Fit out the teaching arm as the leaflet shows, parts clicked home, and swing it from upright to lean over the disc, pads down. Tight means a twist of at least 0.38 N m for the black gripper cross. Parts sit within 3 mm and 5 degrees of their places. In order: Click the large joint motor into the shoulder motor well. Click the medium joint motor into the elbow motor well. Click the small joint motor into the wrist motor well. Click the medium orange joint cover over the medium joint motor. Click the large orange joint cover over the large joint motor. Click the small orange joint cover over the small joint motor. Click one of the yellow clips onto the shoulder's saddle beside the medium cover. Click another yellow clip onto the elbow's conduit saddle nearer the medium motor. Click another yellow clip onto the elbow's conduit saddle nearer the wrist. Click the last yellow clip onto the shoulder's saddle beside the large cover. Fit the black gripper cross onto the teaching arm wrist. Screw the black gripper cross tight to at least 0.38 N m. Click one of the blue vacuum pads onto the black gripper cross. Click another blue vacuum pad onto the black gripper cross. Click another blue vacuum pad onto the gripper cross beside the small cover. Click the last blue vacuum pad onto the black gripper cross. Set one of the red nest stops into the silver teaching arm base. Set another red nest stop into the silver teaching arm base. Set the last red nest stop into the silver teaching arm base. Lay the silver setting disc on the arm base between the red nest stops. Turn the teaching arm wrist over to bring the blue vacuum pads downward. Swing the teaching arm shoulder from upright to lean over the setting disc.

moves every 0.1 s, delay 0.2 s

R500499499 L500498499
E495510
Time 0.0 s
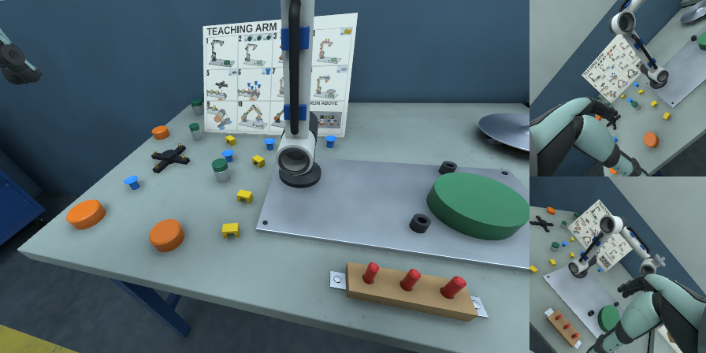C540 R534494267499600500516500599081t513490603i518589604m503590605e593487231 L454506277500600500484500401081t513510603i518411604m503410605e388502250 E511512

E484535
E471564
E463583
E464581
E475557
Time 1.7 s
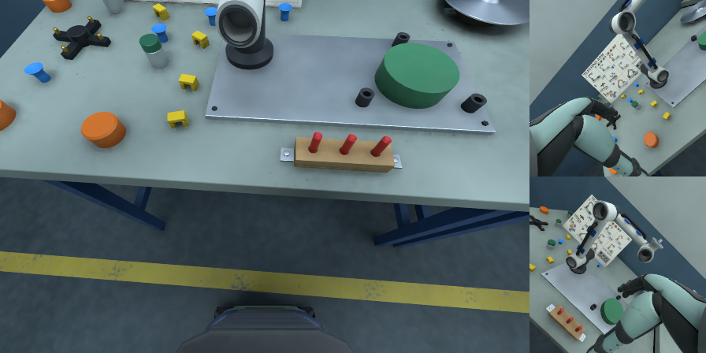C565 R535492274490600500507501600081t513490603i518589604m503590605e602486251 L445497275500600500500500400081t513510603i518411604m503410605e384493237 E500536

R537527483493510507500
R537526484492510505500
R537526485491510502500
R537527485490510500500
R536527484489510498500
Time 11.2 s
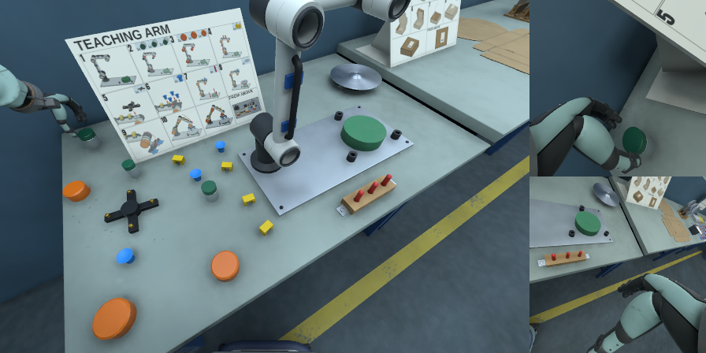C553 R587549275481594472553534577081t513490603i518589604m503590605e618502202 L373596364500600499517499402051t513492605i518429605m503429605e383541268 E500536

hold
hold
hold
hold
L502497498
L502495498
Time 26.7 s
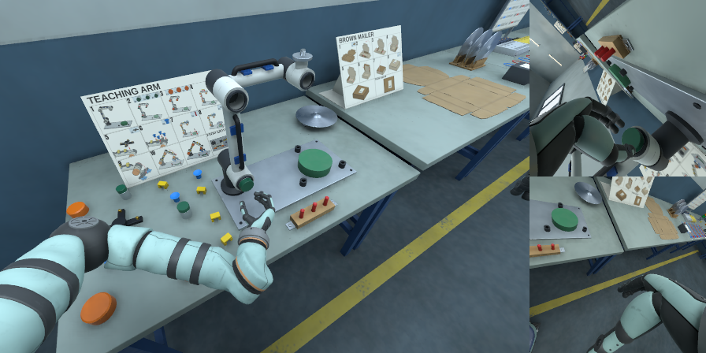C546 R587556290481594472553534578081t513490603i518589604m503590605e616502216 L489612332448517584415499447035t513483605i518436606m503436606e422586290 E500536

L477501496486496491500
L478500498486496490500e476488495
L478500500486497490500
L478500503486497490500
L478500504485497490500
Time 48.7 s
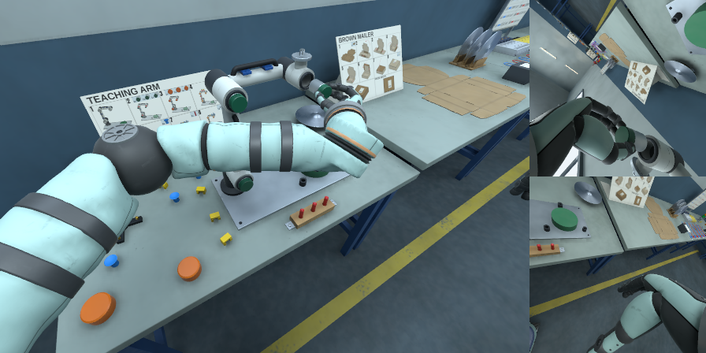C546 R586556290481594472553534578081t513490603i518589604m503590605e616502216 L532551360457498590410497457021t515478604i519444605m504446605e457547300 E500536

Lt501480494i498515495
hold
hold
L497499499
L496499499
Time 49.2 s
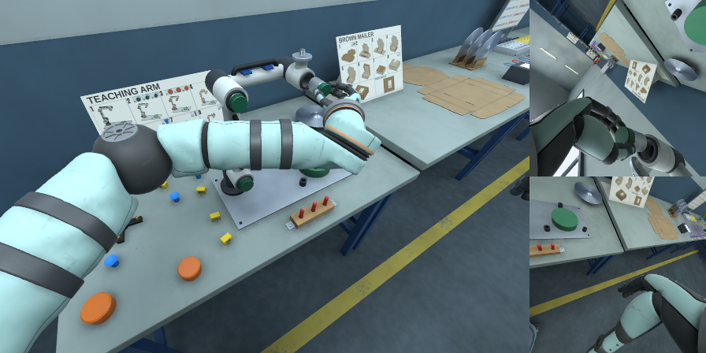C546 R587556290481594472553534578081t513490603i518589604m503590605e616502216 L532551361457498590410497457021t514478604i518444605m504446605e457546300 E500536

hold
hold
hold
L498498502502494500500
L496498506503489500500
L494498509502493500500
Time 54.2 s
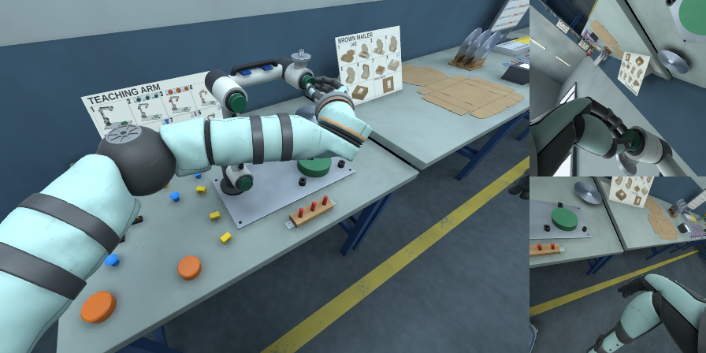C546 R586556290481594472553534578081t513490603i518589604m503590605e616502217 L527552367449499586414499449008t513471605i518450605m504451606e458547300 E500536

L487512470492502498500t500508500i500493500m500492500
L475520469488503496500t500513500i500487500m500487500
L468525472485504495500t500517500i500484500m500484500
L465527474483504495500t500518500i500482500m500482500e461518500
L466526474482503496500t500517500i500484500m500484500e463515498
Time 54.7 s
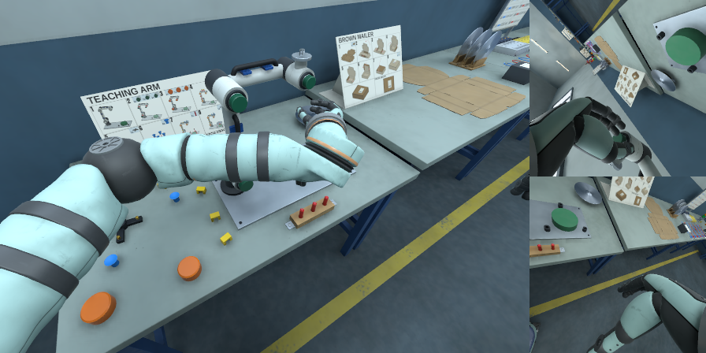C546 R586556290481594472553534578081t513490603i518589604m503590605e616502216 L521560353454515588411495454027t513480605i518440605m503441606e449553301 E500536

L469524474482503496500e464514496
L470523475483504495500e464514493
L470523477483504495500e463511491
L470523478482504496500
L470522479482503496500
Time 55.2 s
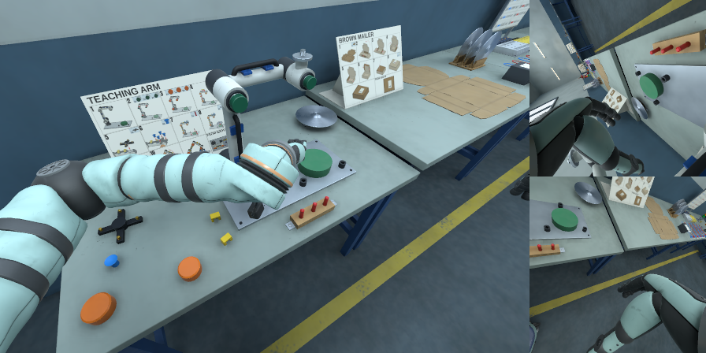C546 R587556290481594472553534578081t513490603i518589604m503590605e616502216 L504576339465546581407490465064t513499605i518422606m503422606e428562299 E500536

L470522479482503495500
L471523479482504495500
L471523479482504495500
L470523479482504496500
L470523479482505496500
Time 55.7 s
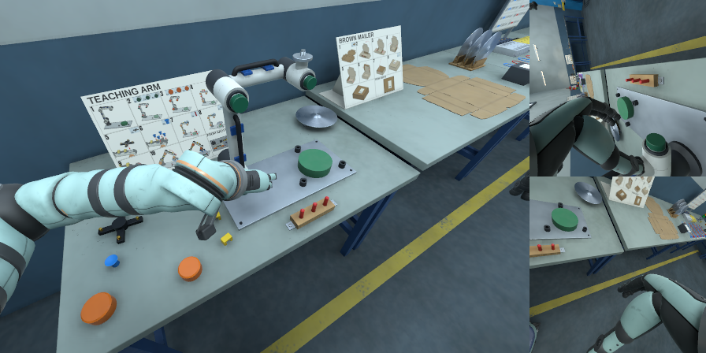C546 R587556290481594472553534578081t513490603i518589604m503590605e616502216 L489590327476573564404489476065t513500605i518422606m503422606e408566292 E500536

L471524479482505495500
L470525479482504495500
L469525479482504495500
L469527478482504495500
L468529477482504496500
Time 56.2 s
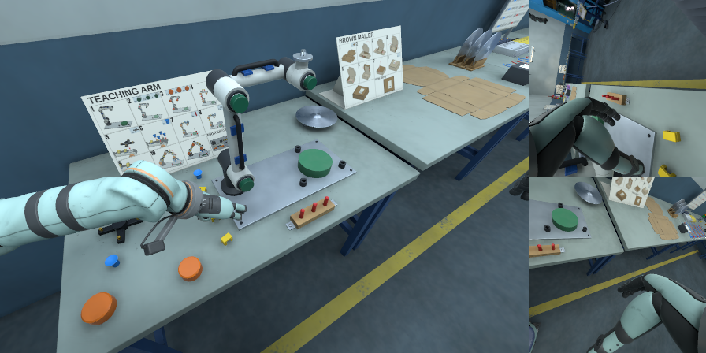C546 R587556290481594472553534578081t513490603i518589604m503590605e616502216 L473605315488592538401492488065t513500605i518422606m503422606e388568277 E500536

L467531477483504496500
L469531478484504496500
L475529482487503497500
L482524487490502497500
L490513493
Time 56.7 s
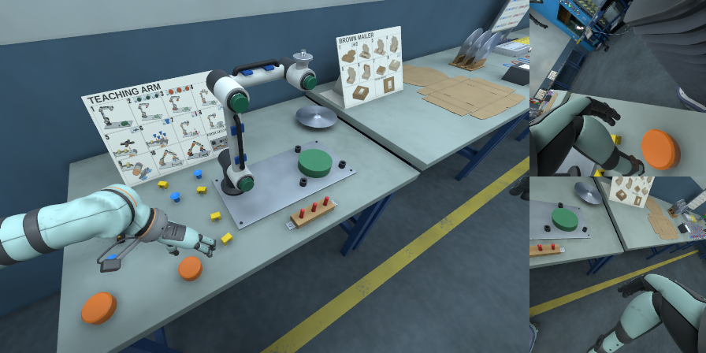C546 R587556290481594472553534578081t513490603i518589604m503590605e617502216 L457622302498600508400498498065t513500605i518422606m503422606e376568260 E500536

L497503497
hold
hold
hold
hold
L501499500
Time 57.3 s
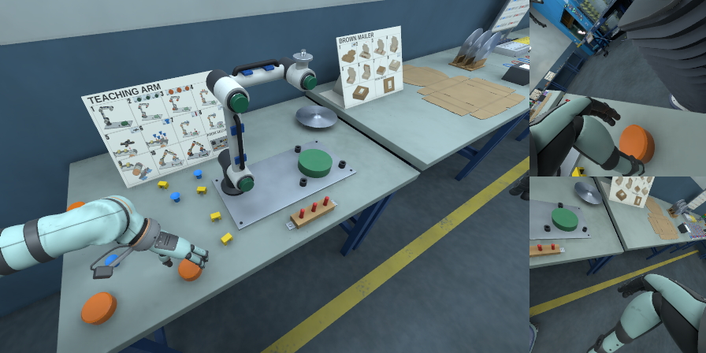C546 R587556290481594472553534578081t513490603i518589604m503590605e616502216 L453627299500600502400500499065t513500605i518422606m503422606e374569256 E500536

hold
hold
hold
L500507500499501500500
L500515500499502500500
L500515499
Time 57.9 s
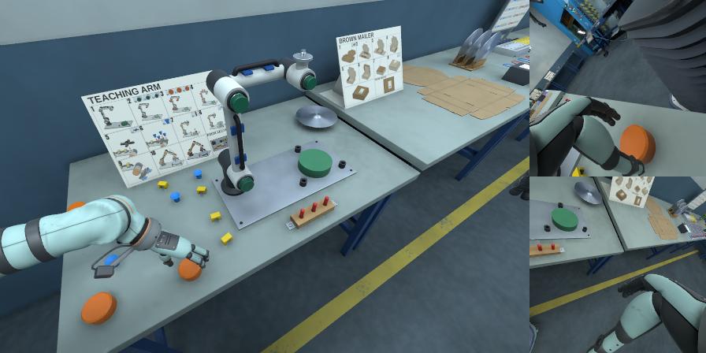C546 R587556290481594472553534578081t513490603i518589604m503590605e616502216 L454627299500600502400500499065t513500605i518422606m503422606e375569257 E500536

L500512499t500499500i500502500m500502500
L500507499t500497500i500504500m500505500
L500503499i500504500
Lt500497500i500504500m500505500
Lt500497500i500504500m500505500
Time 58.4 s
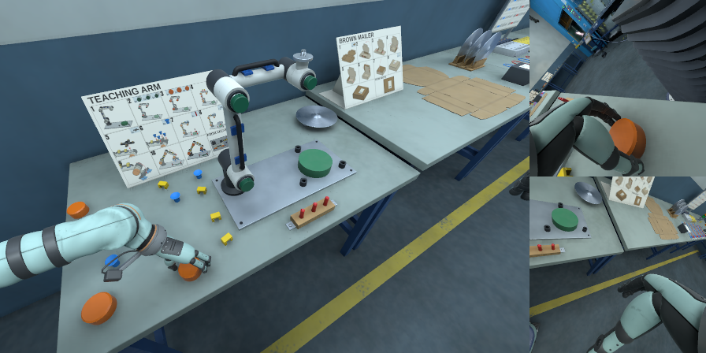C546 R587556290481594472553534578081t513490603i518589604m503590605e617502216 L454635300500600501400500501060t513498605i518425606m503425606e376574257 E500536

Lt500497500i500504500m500505500
Lt500497500i500504500m500505500
Lt500497500i500504500m500506500
Lt500501500i500505500m500501500
Li500505500
Lt500495500i500503500m500503499
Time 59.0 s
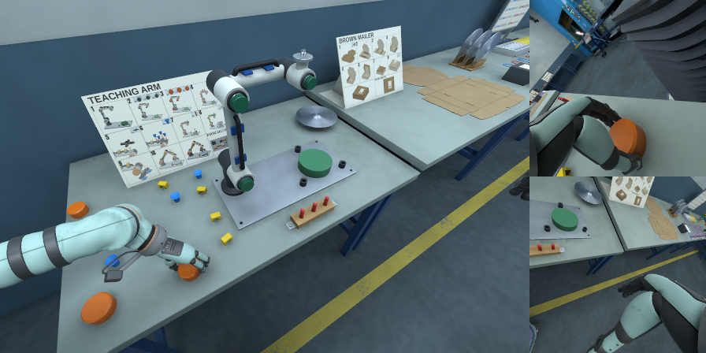C546 R587556290481594472553534578081t513490603i518589604m503590605e617502216 L454635300500600501400500501050t513495605i518431606m503433606e376574257 E500536

Lt501478498i500510498m500508498
Lt502465494i499519496m500512497
Lt503462491i499522494m500513496
Lt503462490i499524494m501515496
hold
hold
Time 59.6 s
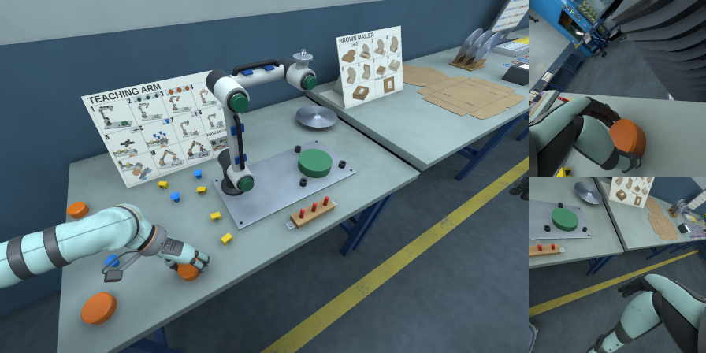C546 R587556290481594472553534578081t513490603i518589604m503590605e617502216 L454635300500600501400500501046t513493605i518434605m503434605e376574257 E500536

hold
L502489501501500501500
L506479504503500502500t502466492i498522495
L515475511508501505500t501474495i499517496m500512497
L522474517511501508500
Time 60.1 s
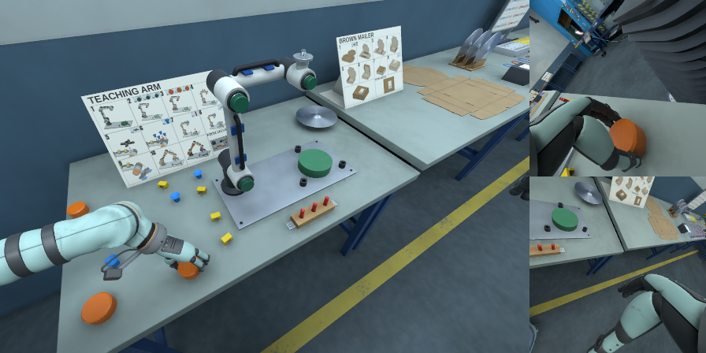C546 R587556290481594472553534578081t513490603i518589604m503590605e617502216 L454632300499600502400499501046t513492605i519434605m503434605e376573257 E500536

L525473519513501509500
L525473518514501510500t502469494i499519496m501512497
L523473516515502510500t503465492i498521495m501513497
L521473515515502510500t503462490i498523494m501514496
L519473514515501510500
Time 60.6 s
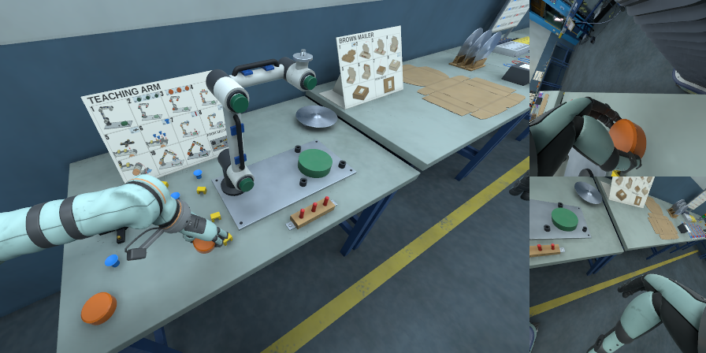C546 R587556290481594472553534578081t513490603i518589604m503590605e616502216 L466618311483595524402482501046t513493605i519435605m503434605e383569271 E500536

L518472512514501509500
L517472511514502509500e523489522
L515472510515502510500e525488521
L514471510515501510500
L514472509514501510500t501469494i500519496m501512497
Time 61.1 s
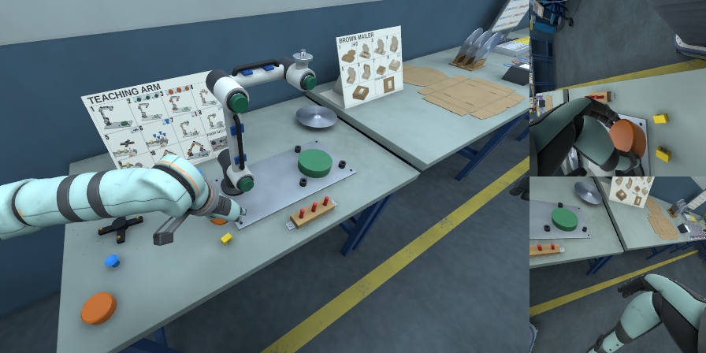C546 R587556290481594472553534578081t513490603i518589604m503590605e616502216 L476603319467580550407464496046t513493605i517434605m502434605e396563285 E500536

L513471508514501510500t501473495i500516497m501511497
L512471508515501510500
L511470508515502510500
L511470508514502510500t501471494i499518496
L511469508514501510500t501467493i499520496m501513497
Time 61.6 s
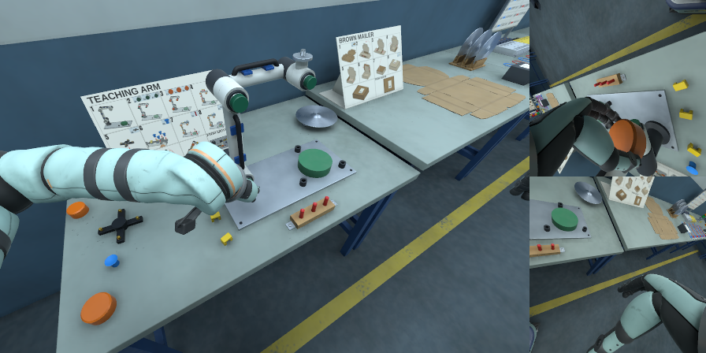C546 R587556290481594472553534578081t513490603i518589604m503590605e616502216 L483587326455555570415449486046t513493605i518434605m503434605e410552295 E500536

L510468508515501510500t502464491i499522494m501514496
L510467509515501510500t502462490i499523494
L510466509514501510500m501515496
L509464510514502509500
L508464512514502509500
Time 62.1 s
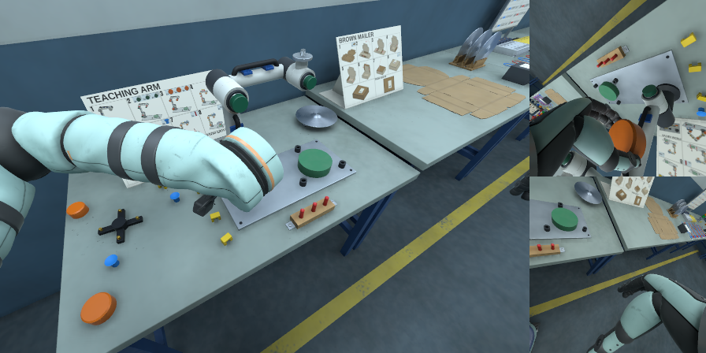C546 R587556290481594472553534578081t513490603i518589604m503590605e616502216 L489569332449524582426439472046t512493604i519435605m503434605e422540299 E500536

L505469513512501508500
L502476512509501506500
L501486507
Lt503465492i498521495m501514496
L499499499501500500500t502473495i498516496m501511497
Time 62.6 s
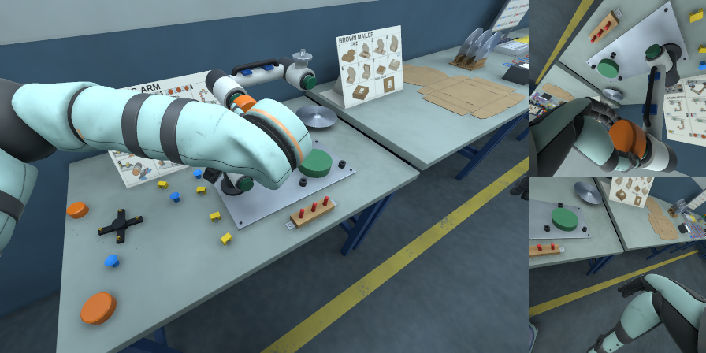C546 R587556290481594472553534578081t513490603i518589604m503590605e616502216 L492552339449499586435436461046t512493604i519435605m503434605e428532299 E500536

hold
L498499499
L496499502500499501500i499516497e498506501
L493500506501499501500t503469494i499519496m501512497
L492500509501499500500t503465492i499521495m501514496
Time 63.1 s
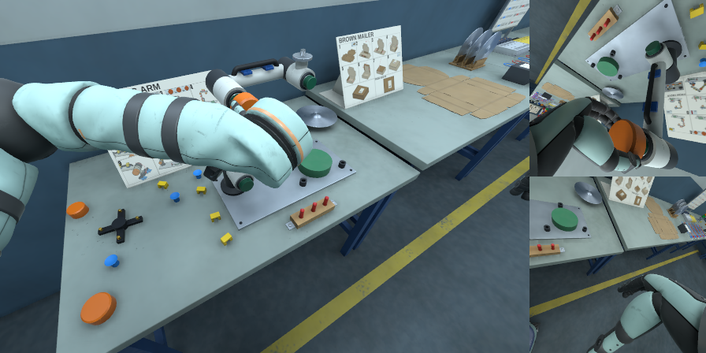C546 R587556290481594472553534578081t513490603i518589604m503590605e616502216 L492552340449498586435436460046t512493604i518434605m503434605e429532299 E500536

L492499511t503462490i499524494m501515496
L492499510
L493498508
L494498507i499523494
L493499509
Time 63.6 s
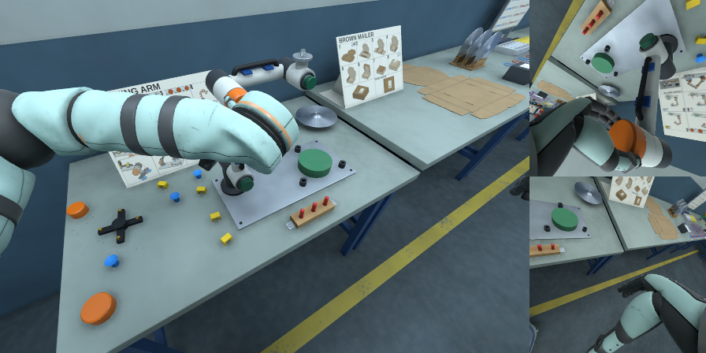C546 R587556290481594472553534578081t513490603i518589604m503590605e616502216 L488552345448498585436435459046t513493604i518435605m503435605e426535299 E500536

hold
L493499508
hold
hold
L494499505t501471495i500518497m501510498
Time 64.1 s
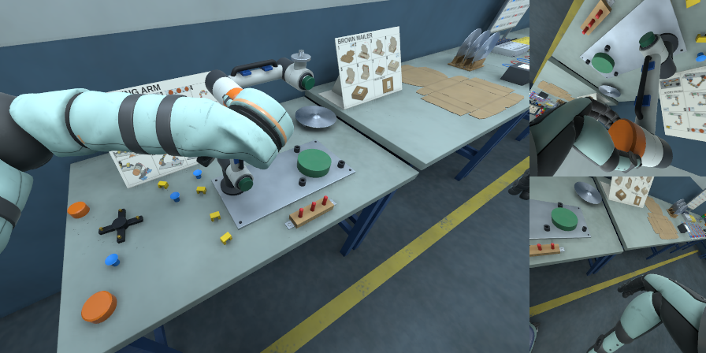C546 R586556290481594472553534578081t513490603i518589604m503590605e615502218 L488552347448498586435435459046t514493604i518435605m503435605e424536300 E500536

L495499504t500490499i500506499m500504499
L496499502t500501500i500499500m500499500
L497499500t500501500
L498499498t500501500i499498500m500498500
L501498494t500501500i500498500m500498500
L504497490t500504500i500494500m500494500
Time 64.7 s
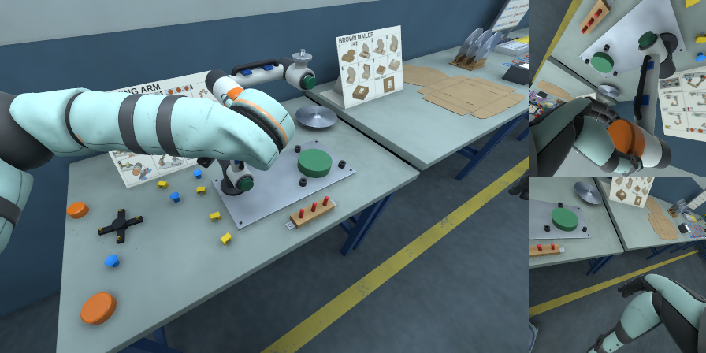C546 R587556290481594472553534578081t513490603i518589604m503590605e616502216 L488553346448498585436435459051t513496604i518433605m502433605e425535299 E500536

L505498487t500505500i500491500m501490500
L505500484499500500500t500502500m501492500
L503503480497500500500t500499500i500497500m501497500
L493511476492499500500t500503500i500494500m500495500
L482520474487499500500
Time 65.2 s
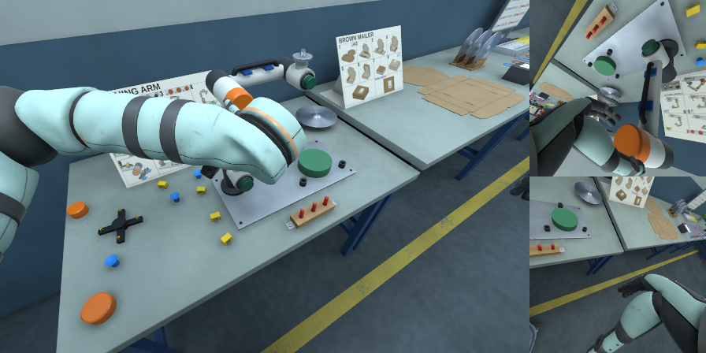C546 R587556290481594472553534578081t513490603i518589604m503590605e616502216 L490553340448499585436435460064t513500604i518424605m503423605e427534299 E500536

L475527477484498499500i500496500m500496500
L471531480483498499500
L470532484482498498500
L471532488481498497500
L471532491481499497500
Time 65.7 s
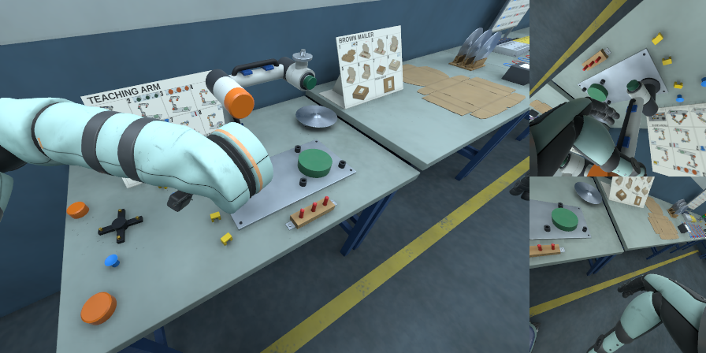C546 R587556290481594472553534578081t513490603i518589604m503590605e616502216 L479568328447521582436427477072t513503604i518419605m503419605e419535297 E500536

L471531492482499496500
L470530492482499495500
L470529492482500495500
L469527491483500494500
L469526489483500494500
